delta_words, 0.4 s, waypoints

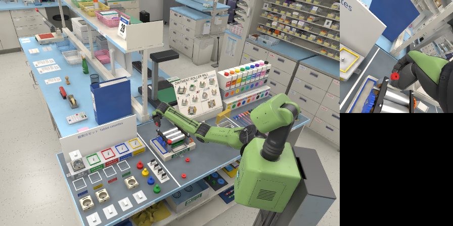R -26 1027 1294, 15 99 7, -43 0 90, 20, tips 15 29 125, 25 62 126, 6 65 125, -11 43 55. Base. Camera 1209, 3 58 81, 100 -5 0

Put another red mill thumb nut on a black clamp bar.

R down 20 away 1 tipaway 0 close 15t502512497i499493498m501495498r500500500 B500500500
